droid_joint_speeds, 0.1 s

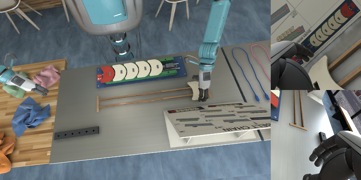R joints 81 73 -103 86 124 -42 -63, 446 -397 153, 0 0 -100, 59 81 0, 27, tips 15 26 124, 23 68 125, 6 68 125. L joints 62 60 -96 76 50 -23 46, 511 424 42, 0 0 -100, -100 0 0, 96, tips 15 21 118, 21 -114 119, 4 -115 121. Torso joints 444. Base. Camera 751 121 736, -38 -5 -93, 11 99 -10

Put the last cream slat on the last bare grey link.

[0.00, 0.00, 0.00, 0.00, 0.00, 0.00, 0.00, 0.71, 0.000, 0.000, 0.000, 0.000, 0.000, 0.000, 0.000, 0.000, 0.000, -0.06, -0.10, -0.07, -0.20, 0.12, 0.20, -0.16, 0.00, 0.000, 0.000, 0.000, 0.000, 0.000, 0.000, 0.000, 0.000, 0.000, 0.000, 0.000, 0.000, 0.00]
